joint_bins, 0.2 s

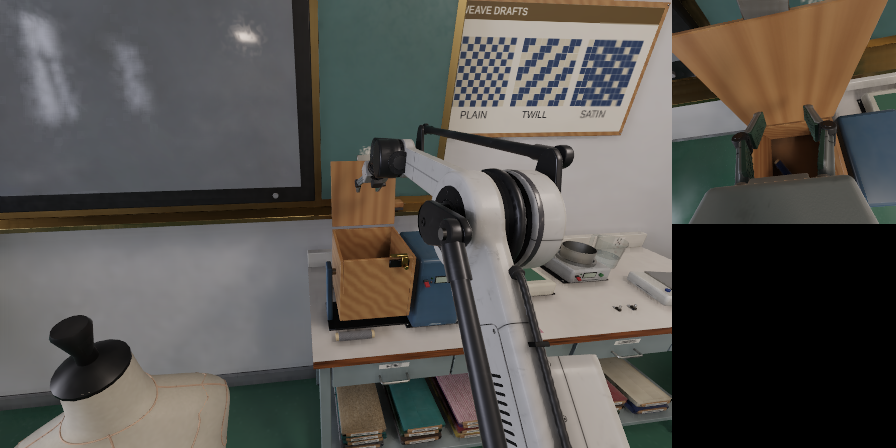R joints 3 46 91 4 40 -5, 1054 -38 504, 77 0 -64, 1 -100 0, 58. Torso joints 438. Base. Camera 72 189 800, 91 -10 -40, -11 -99 0

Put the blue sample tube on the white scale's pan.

128 135 126 125 155 130 118 128 128 128 128
